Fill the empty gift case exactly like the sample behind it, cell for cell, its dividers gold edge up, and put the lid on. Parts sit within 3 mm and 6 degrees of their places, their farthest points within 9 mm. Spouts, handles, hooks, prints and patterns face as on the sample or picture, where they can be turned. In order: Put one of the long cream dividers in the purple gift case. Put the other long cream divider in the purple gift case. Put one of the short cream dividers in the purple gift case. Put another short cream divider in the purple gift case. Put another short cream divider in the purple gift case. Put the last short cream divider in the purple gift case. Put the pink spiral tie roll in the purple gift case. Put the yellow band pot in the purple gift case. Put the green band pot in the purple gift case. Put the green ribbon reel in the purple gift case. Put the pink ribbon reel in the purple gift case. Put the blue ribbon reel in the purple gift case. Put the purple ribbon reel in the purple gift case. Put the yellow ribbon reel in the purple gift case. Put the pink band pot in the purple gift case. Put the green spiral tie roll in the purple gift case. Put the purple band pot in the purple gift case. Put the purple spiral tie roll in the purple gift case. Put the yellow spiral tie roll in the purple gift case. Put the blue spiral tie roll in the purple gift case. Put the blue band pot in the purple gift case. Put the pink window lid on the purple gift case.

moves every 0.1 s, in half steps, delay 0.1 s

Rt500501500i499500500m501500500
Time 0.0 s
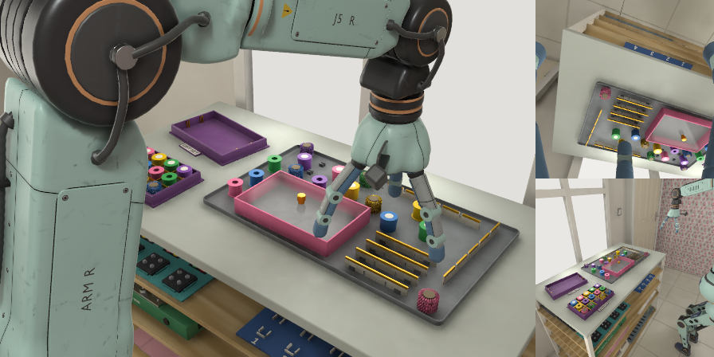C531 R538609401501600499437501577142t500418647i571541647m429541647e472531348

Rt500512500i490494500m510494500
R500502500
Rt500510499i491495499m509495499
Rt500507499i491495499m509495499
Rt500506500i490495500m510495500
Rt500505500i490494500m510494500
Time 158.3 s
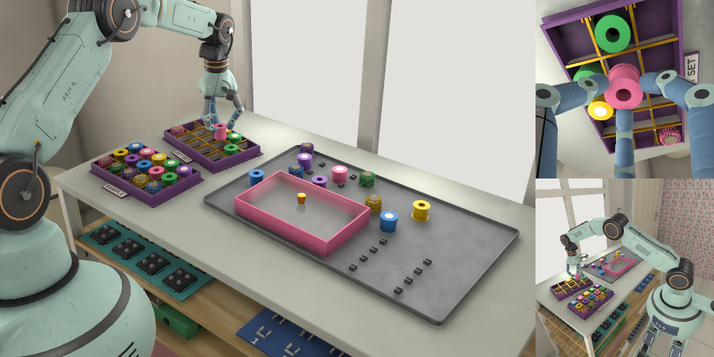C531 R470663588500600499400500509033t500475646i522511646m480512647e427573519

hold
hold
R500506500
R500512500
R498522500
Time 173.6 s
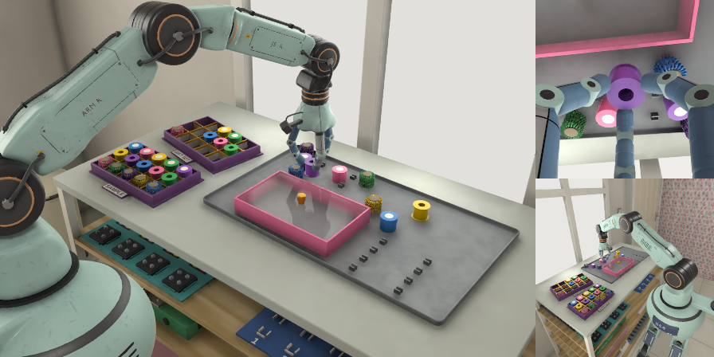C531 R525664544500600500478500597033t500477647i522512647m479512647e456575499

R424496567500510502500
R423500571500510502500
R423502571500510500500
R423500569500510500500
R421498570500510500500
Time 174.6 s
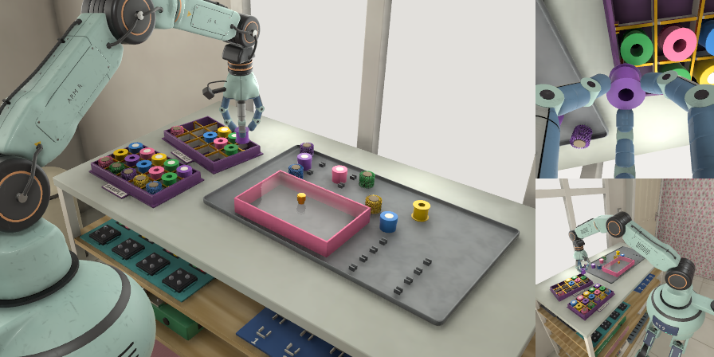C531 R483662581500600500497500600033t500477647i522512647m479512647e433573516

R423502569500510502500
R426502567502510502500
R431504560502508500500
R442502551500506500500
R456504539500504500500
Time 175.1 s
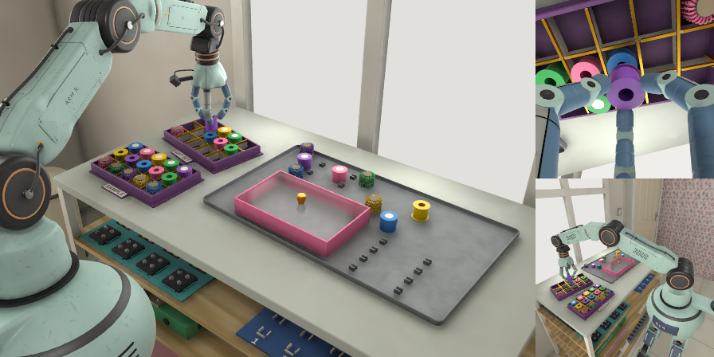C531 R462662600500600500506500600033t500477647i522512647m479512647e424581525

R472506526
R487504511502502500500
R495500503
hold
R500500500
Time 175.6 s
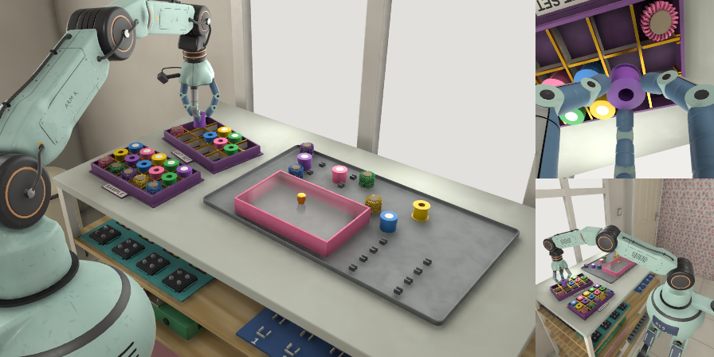C531 R455663606500600500509500600033t500477647i522512647m479512647e422586528

hold
R502504500
R502508500
R502516500
R502528500498500500500
R502534502i496498498m503499499
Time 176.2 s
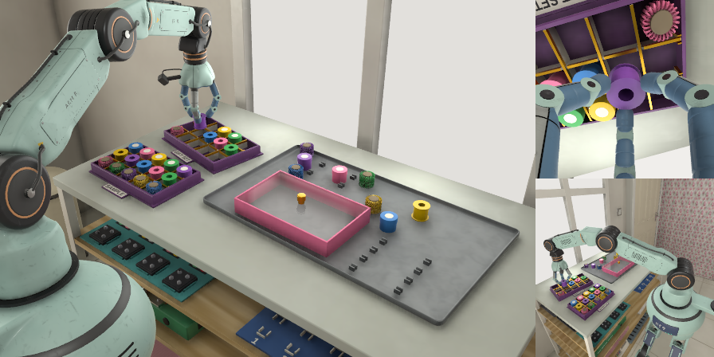C531 R455665606500600500509500600033t500477647i522512647m479512647e422586528

R500536502
R500530500
R500518498
R500508500
R500504500
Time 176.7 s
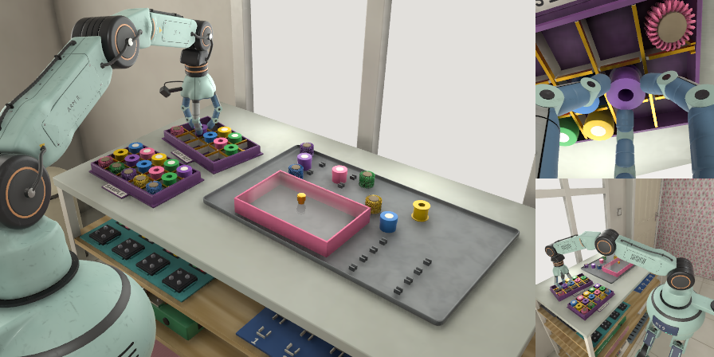C531 R456673606500600499509501600032t500477647i521512646m479512647e422590529

R500504500
hold
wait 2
Rt500501500i499499500m501500500
Rt500501500i499500500m501500500
Rt500498500i502501500m498501500
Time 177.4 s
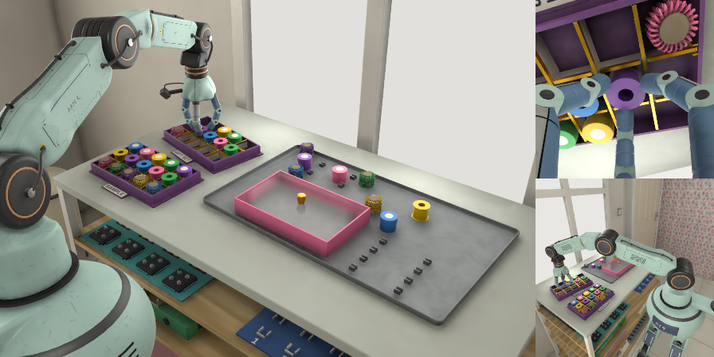C531 R456674606500600499509501600033t500477647i522512646m479513647e422591530

Rt500496500i504502500m496502500
Rt500493500i505503500m495503500
Ri503502500m497502500
hold
Rt500500499
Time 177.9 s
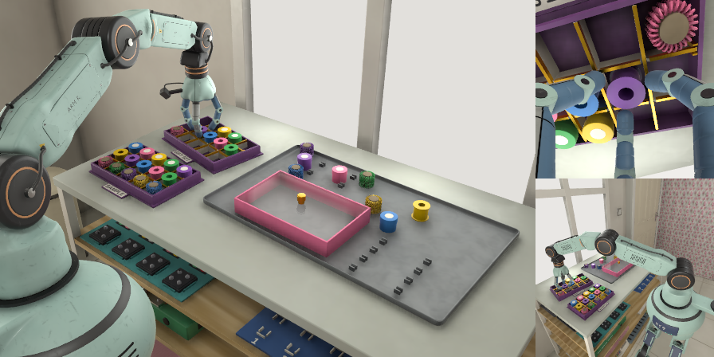C531 R456674606500600499509501600044t500470647i526515647m474515647e422591530

R500494500
R500486500
R505478495
R515476489
R534480477
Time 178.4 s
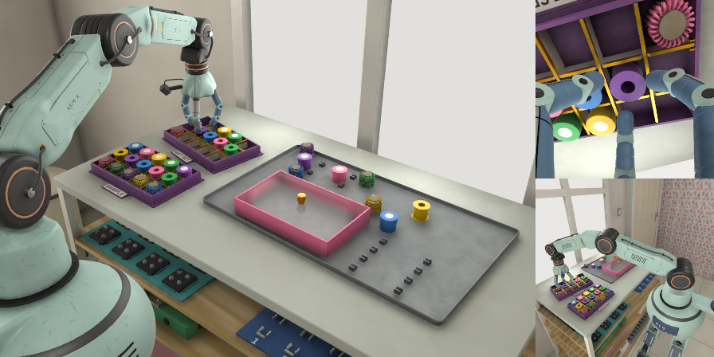C531 R457670605500600500509500600044t500470646i526515647m474515647e423588528

R555488463
R572492453
R580498444
R582500443
R585500441
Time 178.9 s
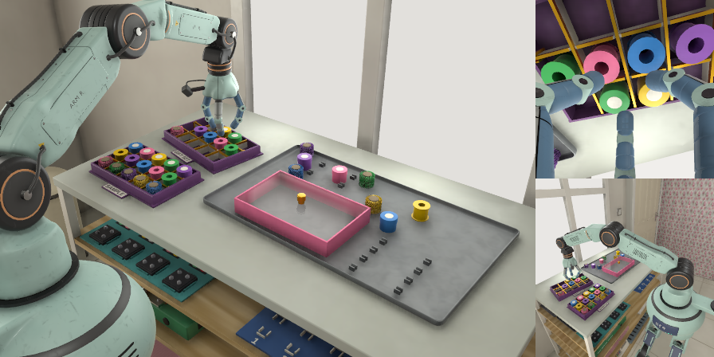C531 R474668594500600500509500600044t500470646i526515647m474515647e429583524

R582500443
R585500441
R585500441
R585500439
R585500441
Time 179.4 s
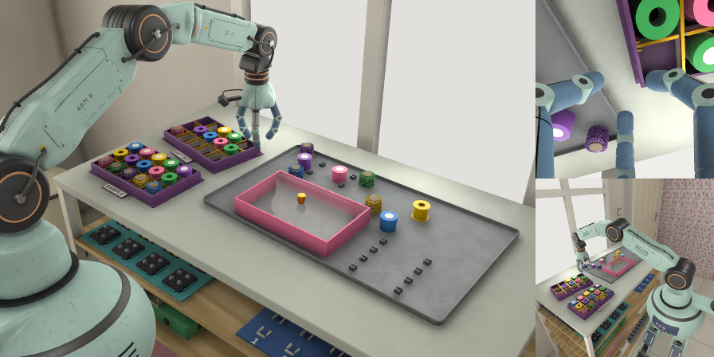C531 R497668578500600500509501600044t500470646i526515647m474515647e441582516

R585500441
R585502441
R585500441502500498500
R575500447
R561500456
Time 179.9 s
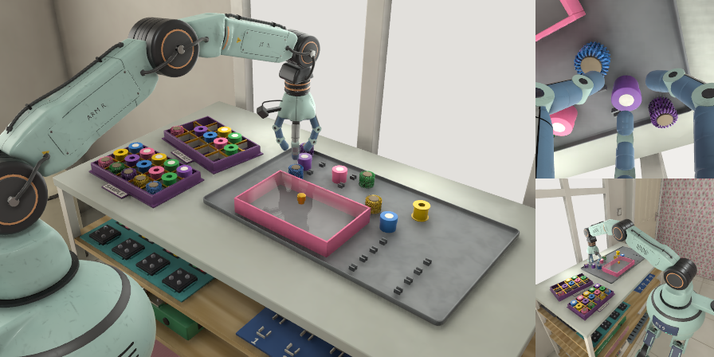C531 R522668560500600501509499600044t500470646i526515647m474515647e456587507

R546502467
R531500480
R517500489
hold
hold
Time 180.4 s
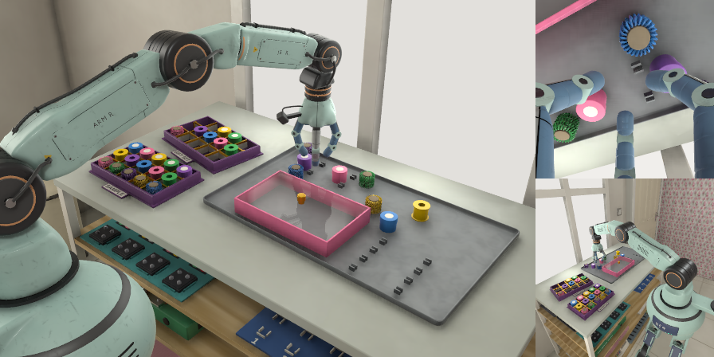C531 R529668555500600500509500600044t500470646i526515647m474515647e461591504

hold
B497500500
B488500500
B476499500
B464499500
R505502495500500502500 B455499500
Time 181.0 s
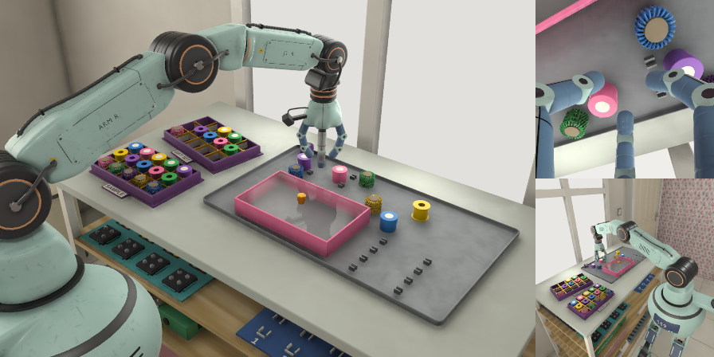C531 R536668549500600500509500600044t500470646i526515647m474515647e468590498

B446498501
R502500498 B441498501
B438498500
B436498500
B439498500
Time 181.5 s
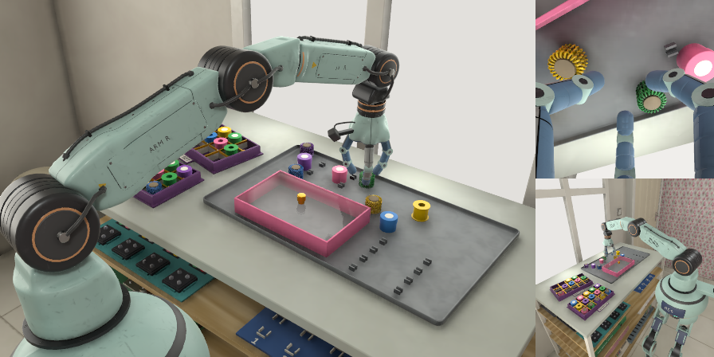C531 R559668531500600500509500600044t500470646i526515647m474515647e488591482

B442498500
B449498500
B456499501
B466499501
B479499500
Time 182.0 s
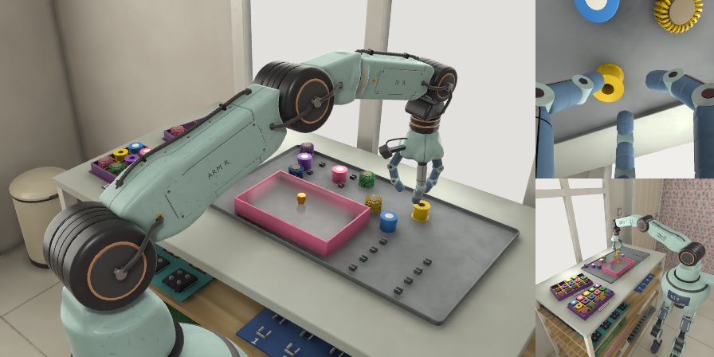C531 R582668512499600500508500600044t500470646i526515647m474515647e514591461

B491500500
hold
hold
hold
hold
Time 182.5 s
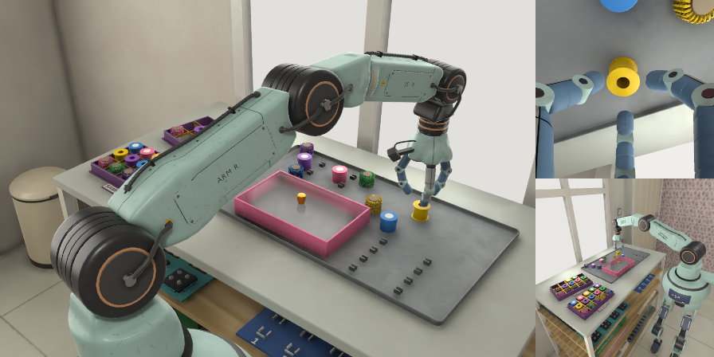C531 R583668511500600500508500600044t500470646i526515647m474515647e515591459

hold
hold
R500506500
R502512498
R502522498
R500526500
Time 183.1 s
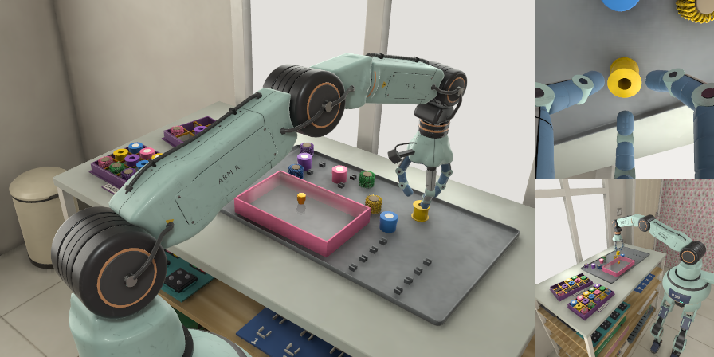C531 R584669510500600500508500600044t500470646i526515647m474515647e516592459

R500524500
R500516500
R500508500
hold
hold
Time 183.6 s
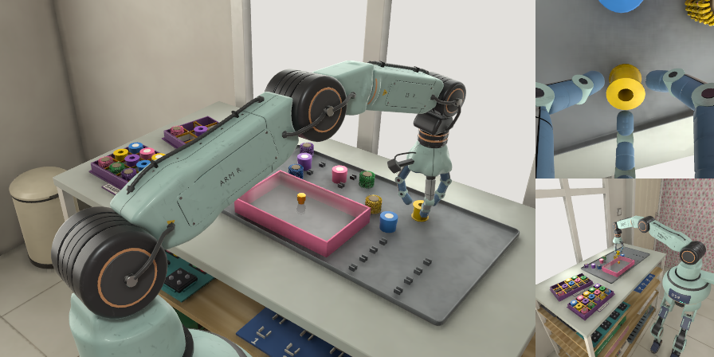C531 R584674510500600500508500600044t500470646i526515647m474515647e516594460

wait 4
R500500502
hold
hold
hold
Rt500504500i496497500m505497500
hold
Rt500504500i496497500m505497500
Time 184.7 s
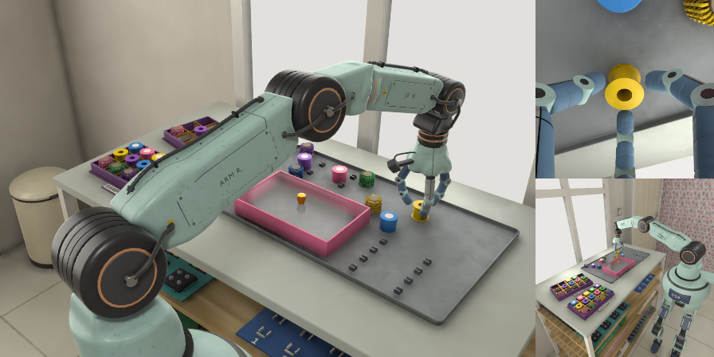C531 R584674511500600500508500600040t500472646i525514647m476514647e516594460

Rt500504500i495498500m505497500
Rt500504500i495498500m505497500
Rt500501500i499500499m502499499
Rt500501499i497498498m503497498
hold
R500496500t500502499i498498499
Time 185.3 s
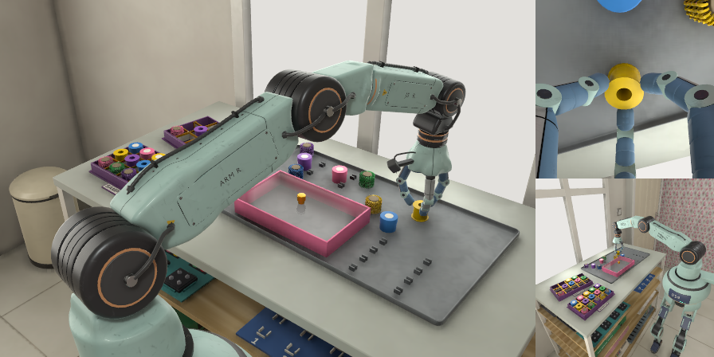C531 R584674511500600500508500600032t500475647i521512647m480512647e516594460

R500484500m503499499
R495470503
R486456509
R464456525
R439466544
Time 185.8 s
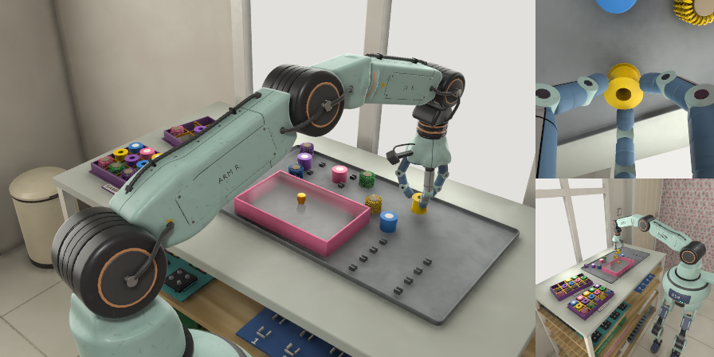C531 R582668512500600500508500600032t500475646i521512646m481512647e515591460

R424480557500500500500
R414490563
R412496562
R410500562
R414500563m502498499
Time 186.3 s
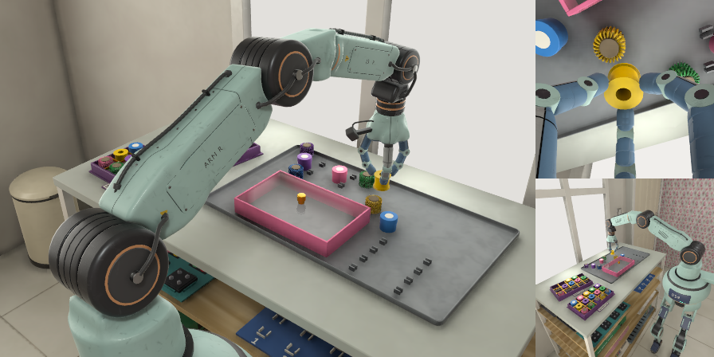C531 R562663526500600500509500600032t500475646i521512646m481512647e502582467

R412500564
R410500564
R410500564
R414500563
R412500562
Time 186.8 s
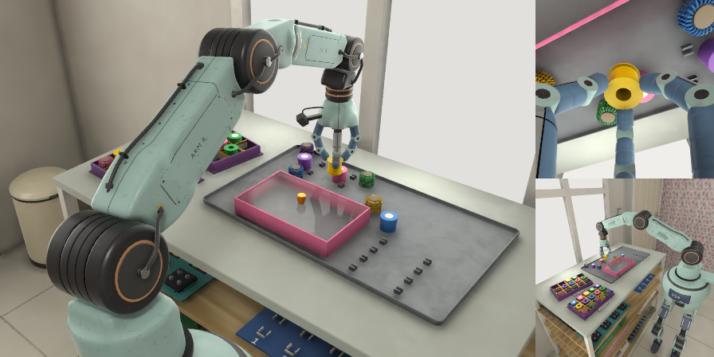C531 R538663544500600500508500600032t500475646i521512646m480511647e489581475

R419500558
R432500548
R449500538
R468500524
R481500512
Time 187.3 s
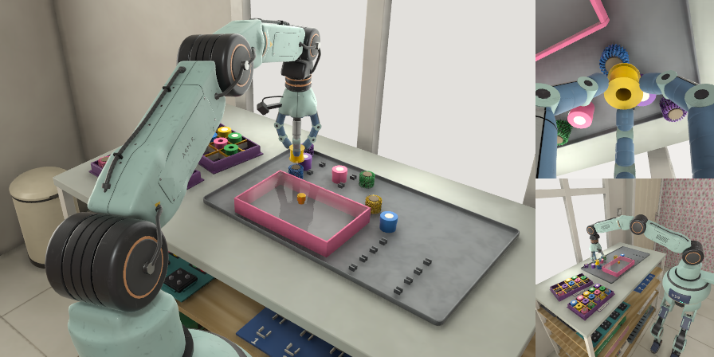C531 R518663558501600500509500600032t500475646i521512646m480511647e480585481

hold
hold
hold
B503500500
B510500500
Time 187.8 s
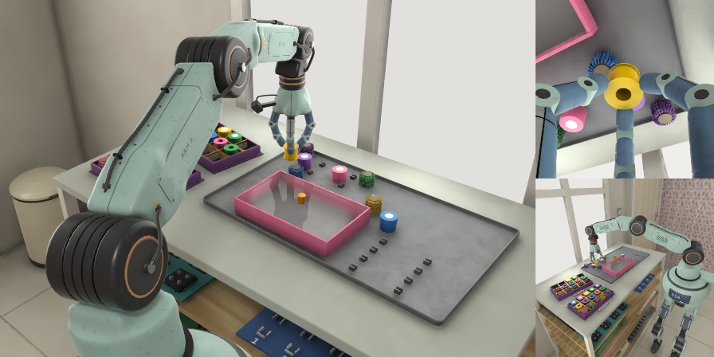C531 R515663559500600500509500600032t500475646i521512646m480511647e479586482

B521501500
B532501500
B542501500
B551501500
Rt500503499i499499500m501497499 B557501500
